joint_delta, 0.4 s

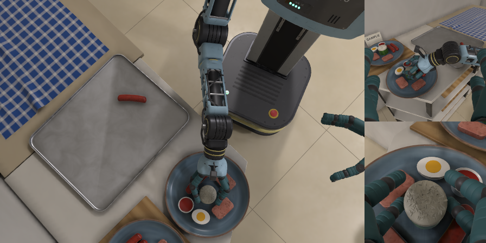R joints 24 3 -29 83 3 -47 103, 649 -34 56, 79 28 -54, 33 -95 0, 42, tips 19 -29 131, 19 29 131, -19 30 131, -19 -30 131. L joints 12 39 12 132 -86 71 -116, 445 154 338, 47 -85 -25, -88 -47 -5, 112, tips 19 66 131, 19 -66 131, -19 -66 131, -19 66 131. Torso joints 635. Base. Camera 697 -100 1104, -20 -9 -97, -43 90 0

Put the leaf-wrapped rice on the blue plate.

R499503501501503501499501t500500500i500500499m500479494r500522494 B500500500
